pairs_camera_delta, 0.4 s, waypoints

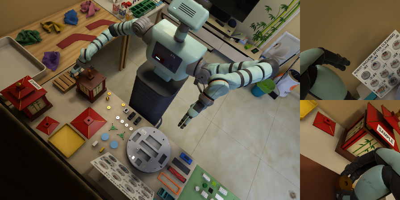R -533 -168 1289, -21 49 85, -78 44 -44, 17, tips 11 23 104, 21 53 105, 6 53 105. L 162 80 797, -22 49 84, 59 -62 52, 81, tips 13 10 103, 18 -89 104, 3 -90 105. Base. Camera 1320, 22 -48 -85

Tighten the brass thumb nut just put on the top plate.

R: position x=+1 y=+1 z=+0 rotation rx=-9.2 ry=+19.8 rz=+35.8 grip=-15 thumb thumb_x=+5 thumb_y=+12 thumb_z=-3 index index_x=-2 index_y=-7 index_z=-2 middle middle_x=+0 middle_y=-5 middle_z=-2 | L: position x=+2 y=+2 z=+0 rotation rx=+0.0 ry=+0.0 rz=+0.0 | base forward=+0 left=+0 turn_left=+0.0
